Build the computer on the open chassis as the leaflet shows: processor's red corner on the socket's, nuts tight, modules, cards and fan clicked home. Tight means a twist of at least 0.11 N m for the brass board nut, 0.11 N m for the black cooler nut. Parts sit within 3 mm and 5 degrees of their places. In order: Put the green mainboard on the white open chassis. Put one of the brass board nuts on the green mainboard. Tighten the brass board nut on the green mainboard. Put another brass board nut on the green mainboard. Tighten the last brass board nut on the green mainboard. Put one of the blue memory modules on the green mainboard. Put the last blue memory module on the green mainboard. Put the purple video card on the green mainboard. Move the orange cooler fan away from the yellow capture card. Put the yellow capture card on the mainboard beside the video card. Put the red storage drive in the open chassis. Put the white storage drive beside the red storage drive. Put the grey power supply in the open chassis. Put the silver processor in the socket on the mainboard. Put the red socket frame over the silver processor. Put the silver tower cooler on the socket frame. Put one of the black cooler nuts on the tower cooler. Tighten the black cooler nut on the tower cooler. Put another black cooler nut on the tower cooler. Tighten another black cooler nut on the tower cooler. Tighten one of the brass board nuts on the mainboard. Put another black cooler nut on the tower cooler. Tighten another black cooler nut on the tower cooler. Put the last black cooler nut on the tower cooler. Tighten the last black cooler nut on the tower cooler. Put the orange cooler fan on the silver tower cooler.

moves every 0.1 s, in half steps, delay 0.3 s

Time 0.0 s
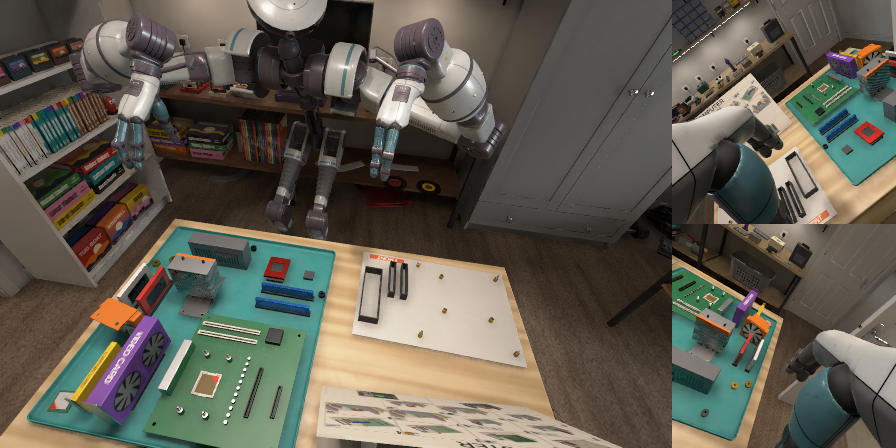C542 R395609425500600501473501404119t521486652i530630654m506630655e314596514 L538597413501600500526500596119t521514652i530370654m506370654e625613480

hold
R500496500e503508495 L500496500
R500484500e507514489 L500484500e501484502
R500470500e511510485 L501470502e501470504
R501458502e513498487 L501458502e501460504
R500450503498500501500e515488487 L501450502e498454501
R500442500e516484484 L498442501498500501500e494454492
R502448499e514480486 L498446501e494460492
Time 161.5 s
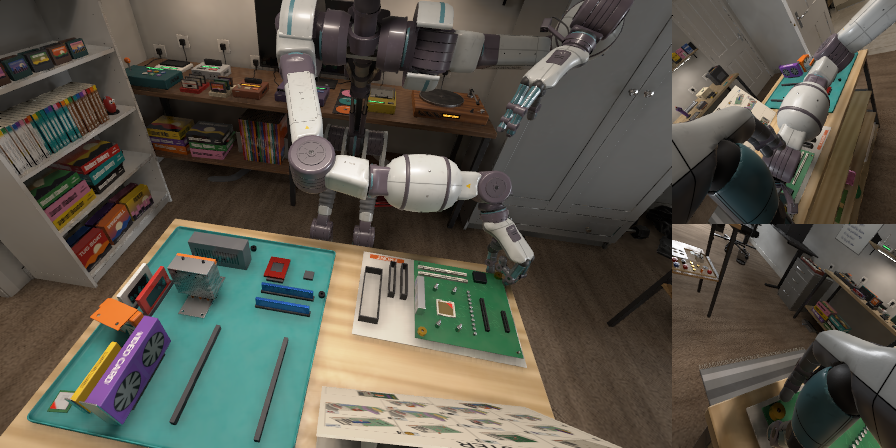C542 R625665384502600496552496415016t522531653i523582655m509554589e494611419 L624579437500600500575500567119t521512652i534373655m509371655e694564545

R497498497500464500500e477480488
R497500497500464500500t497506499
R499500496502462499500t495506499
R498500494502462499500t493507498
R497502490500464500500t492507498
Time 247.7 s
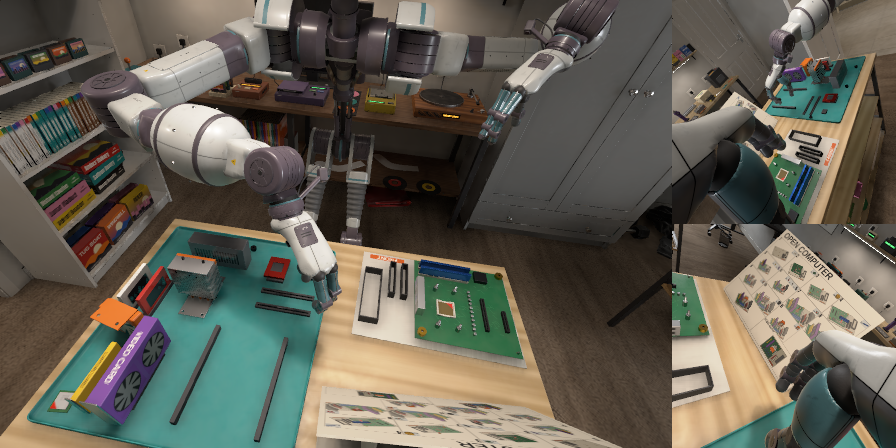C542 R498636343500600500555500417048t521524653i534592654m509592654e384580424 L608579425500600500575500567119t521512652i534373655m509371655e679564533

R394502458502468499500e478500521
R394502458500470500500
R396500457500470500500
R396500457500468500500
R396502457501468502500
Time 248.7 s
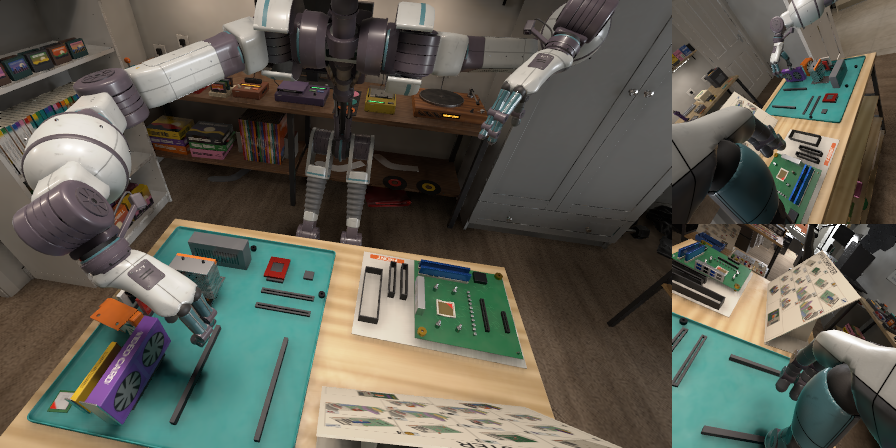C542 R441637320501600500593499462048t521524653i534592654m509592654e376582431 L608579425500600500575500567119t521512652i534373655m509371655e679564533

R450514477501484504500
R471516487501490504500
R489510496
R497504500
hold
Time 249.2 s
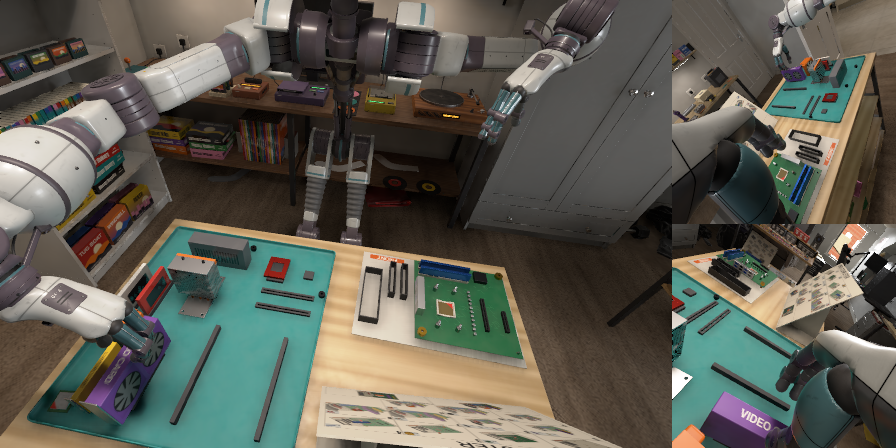C542 R419639311502600500599498484048t521524653i534592654m509592654e387580421 L608579425500600500575500567119t521512652i534373655m509371655e679564533

hold
R500518500
R500534500
R498542501
R499536498
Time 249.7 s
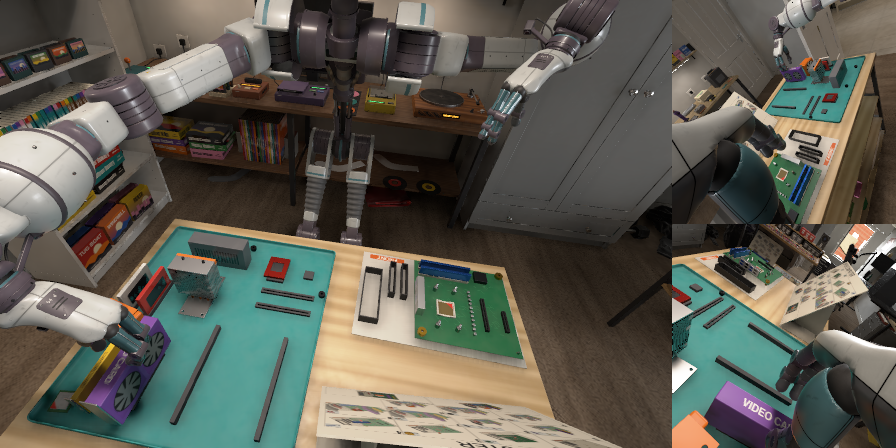C542 R417640310500600500599500486048t521524653i534592654m509592654e389580420 L608579425500600500575500567119t521512652i534373655m509371655e679564533

R500532500
R501524502
R500512500
hold
hold
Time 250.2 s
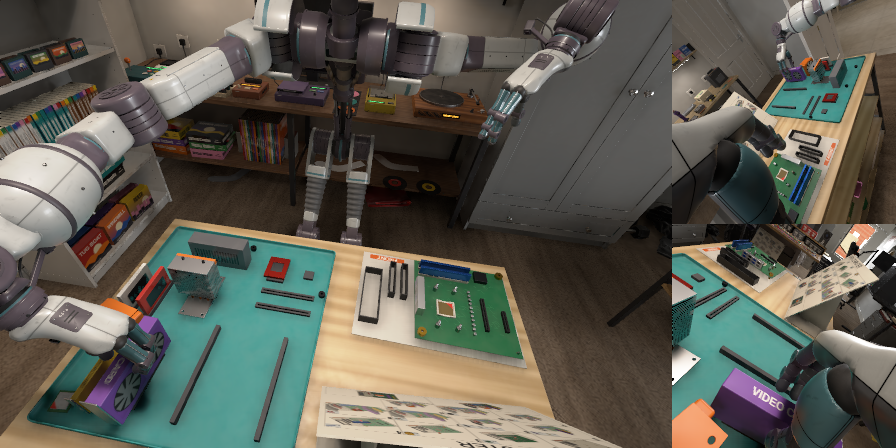C542 R417649310500600500599500486048t521524653i534592654m509592654e391585419 L608579425500600500575500567119t521512652i534373655m509371655e679564533

hold
Rt500505500i500497500m500497500
Rt500507500i500495500m500495500
hold
R503498500t500505500i500495500m500496500
Rt500504500i500495500m500496500
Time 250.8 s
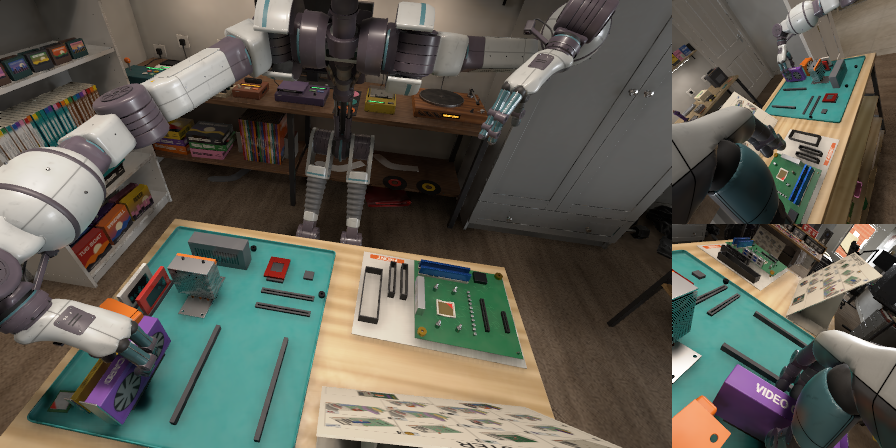C542 R417651310500600500599500486045t521526653i534591654m509591654e391586419 L608579425500600500575500567119t521512652i534373655m509371655e679564533

R500500500m500496500
Rt500504500i500495500m500496500
Rt500504500i500495500m500496500
Rt500504500i500495500m500496500
Rt500499500i500501500m500495500
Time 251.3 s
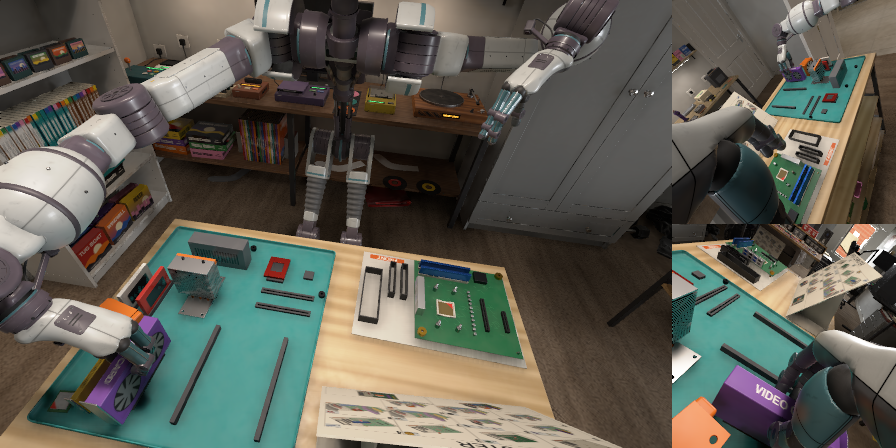C542 R417651310500600500599500486030t521533653i534583654m509584654e391586420 L608579425500600500575500567119t521512652i534373655m509371655e679564533

Rt500505498i499497499m500499499
Rt501514496i499493498m500496498
Rt502523493i498489497m500492496
Rt502524493i499488497m500490496
R500492500
R500480500
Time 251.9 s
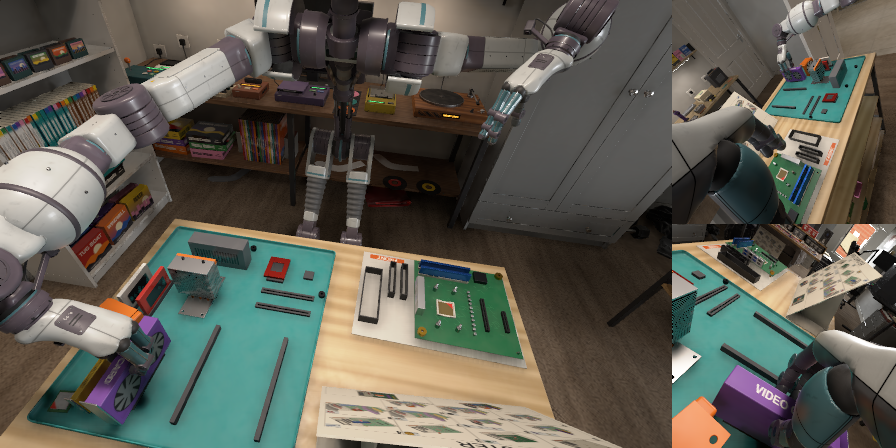C542 R417651310500600500599500486026t521535653i534581655m509581654e391586420 L608579425500600500575500567119t521512652i534373655m509371655e679564533

R500472500
R500470500e494480499
R501476502
hold
hold
hold
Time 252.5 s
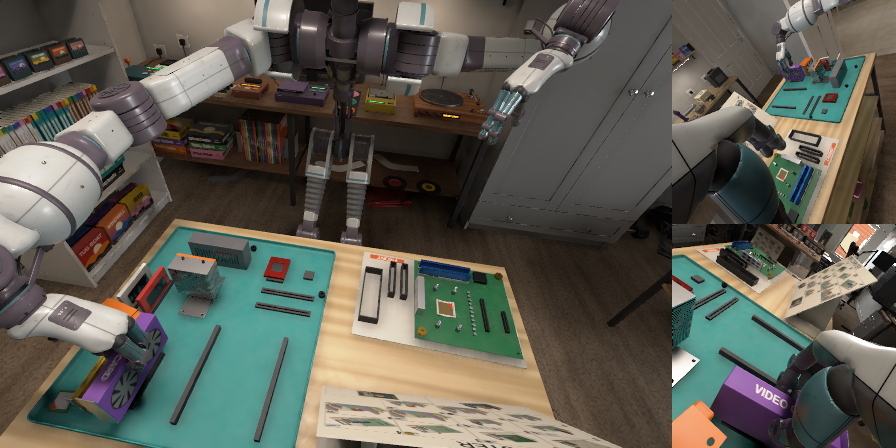C542 R417647310500600500599500486024t521536653i534580655m509581654e390584420 L608579425500600500575500567119t521512652i534373655m509371655e679564533

hold
R500496500
R503494500
R507482502
R515468503
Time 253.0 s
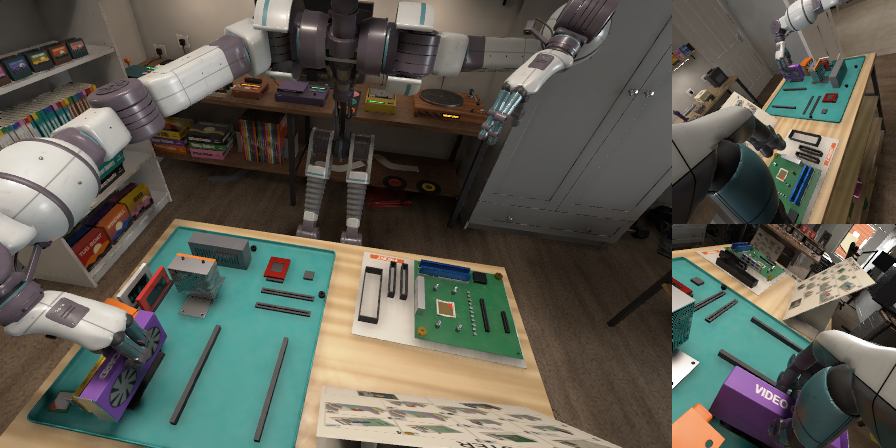C542 R417646310500600500599500486024t521536653i534580655m509581654e390583420 L608579425500600500575500567119t521512652i534373655m509371655e679564533

R539458509
R567458517
R590466524e483494511
R603476523e490496506
R609488524502502499500t503522493i498488496e497500503
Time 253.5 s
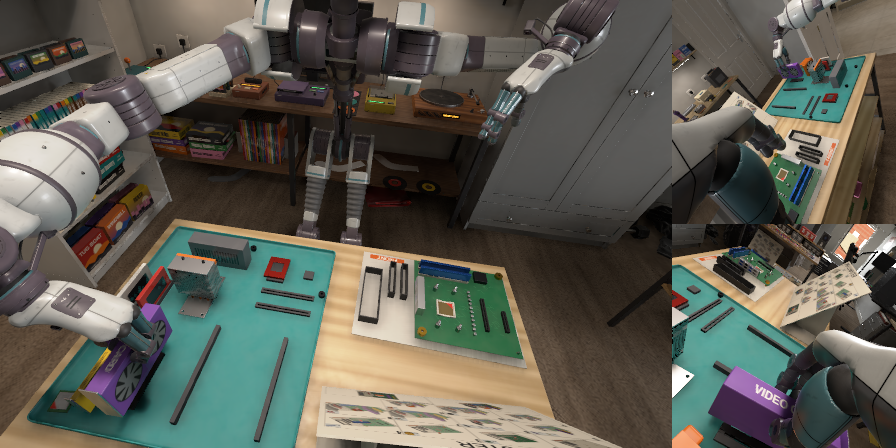C542 R423639312500600500599500486024t521536653i534580655m509581654e388581421 L608579425500600500575500567119t521512652i534373655m509371655e679564533

R610496525e503506497
R609496524e509506495
R608498527e514506491
R608496527e517504489
R608496527e521504485
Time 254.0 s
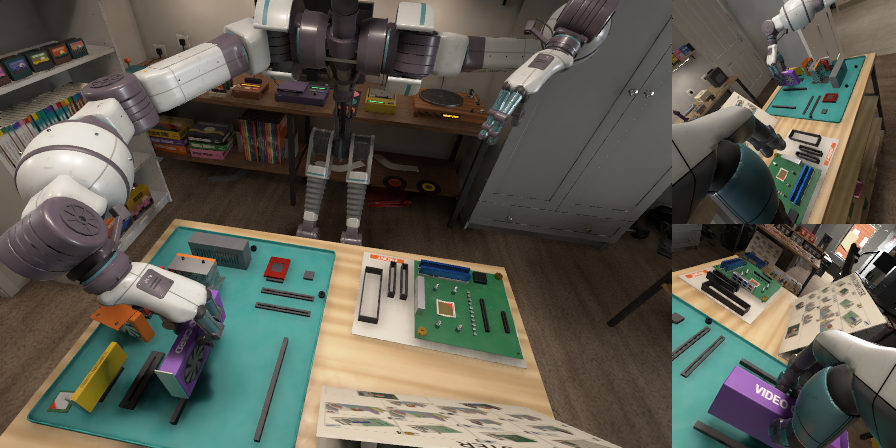C542 R454635319499600501599501485024t521536653i534580654m509581654e387581422 L608579425500600500575500567119t521512652i534373655m509371655e679564533

R610498525e527506483
R609496524500502497500e530502480
R609498524e535502479
R607498525e538502476
R608498527e541500474
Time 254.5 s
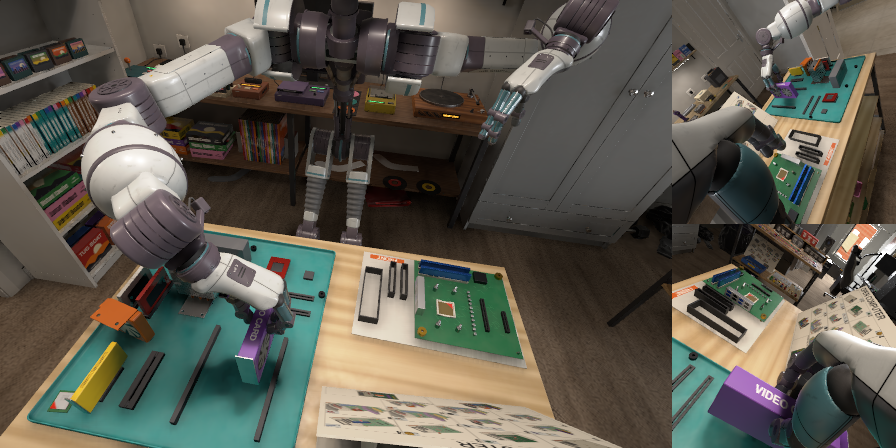C542 R480635325499600501599501484024t521536653i534580654m509581654e391582418 L608579425500600500575500567119t521512652i534373655m509371655e679564533

R608498527e543500474
R607496525e549498475
R607496525e553496474
R609496524e556498474
R608498527500502500500e559498474
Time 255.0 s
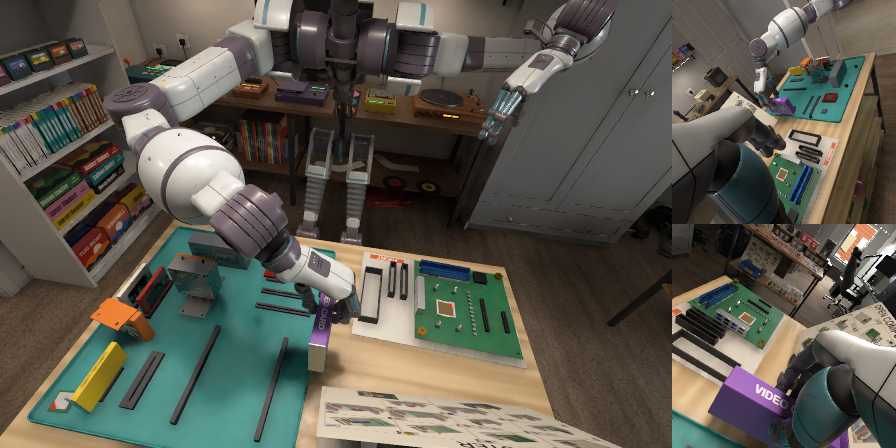C542 R510635332500600501599500484024t521536653i534580654m509581654e402582412 L608579425500600500575500567119t521512652i534373655m509371655e679564533

R608496527t504522494e562496474
R608496527e566496476
R607498525e570498478
R609494524e571494479
R607498525500502497500e576496481
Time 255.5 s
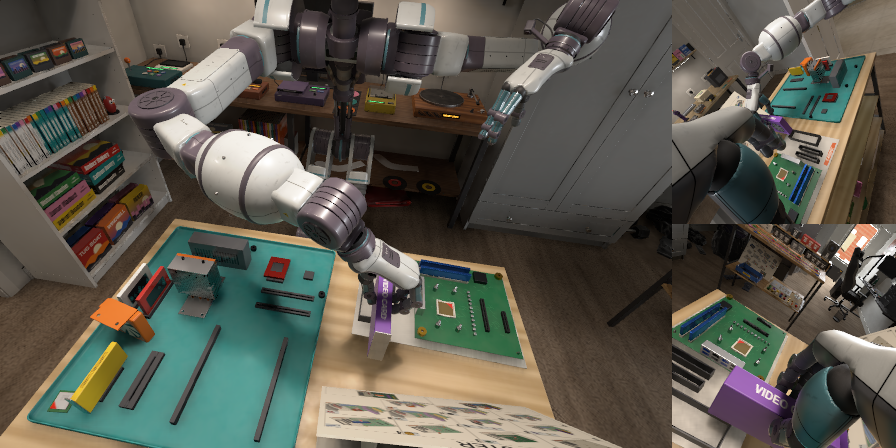C542 R539636338499600502598501483024t522536653i534580654m509581654e419581404 L608579425500600500575500567119t521512652i534373655m509371655e679564533

R608498527e578496484
R609494524e582494486
R608498527e586494488
R607498525e587494492
R607496525e588494497
